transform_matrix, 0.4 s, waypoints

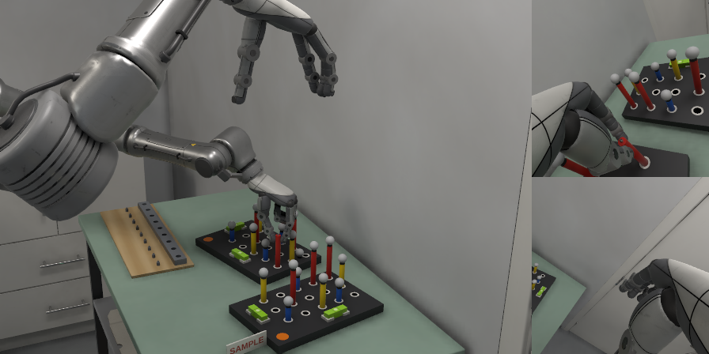R 538 -427 564, 0 0 -100, 100 0 0, 104, tips 9 -10 133, 25 112 135, 7 113 135, -11 113 131. L 750 36 96, -2 -10 -99, -81 58 -5, 0, tips 17 -39 134, 17 -62 136, 7 -49 68, -11 -46 60. Base. Camera 148 -1282 792, 37 86 -36, 92 -40 0
right matrix: -0.001 1.000 -0.002 0.538 1.000 0.001 0.001 -0.427 0.001 -0.002 -1.000 0.564; gripper: 0.104; thumb: 0.009 -0.010 0.133; index: 0.025 0.112 0.135; middle: 0.007 0.113 0.135; ring: -0.011 0.113 0.131
left matrix: -0.582 -0.813 -0.017 0.750 -0.808 0.580 -0.103 0.036 0.094 -0.046 -0.995 0.096; gripper: 0.000; thumb: 0.017 -0.039 0.134; index: 0.017 -0.062 0.136; middle: 0.007 -0.049 0.068; ring: -0.011 -0.046 0.060
base: 0.000 0.000 0.000

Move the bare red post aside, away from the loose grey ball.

right matrix: -0.001 1.000 -0.002 0.538 1.000 0.001 0.000 -0.427 0.000 -0.002 -1.000 0.564
left matrix: -0.581 -0.813 -0.020 0.749 -0.808 0.580 -0.101 0.037 0.094 -0.043 -0.995 0.094; gripper: 0.003; thumb: 0.016 -0.037 0.134; index: 0.017 -0.064 0.136; ring: -0.011 -0.047 0.061
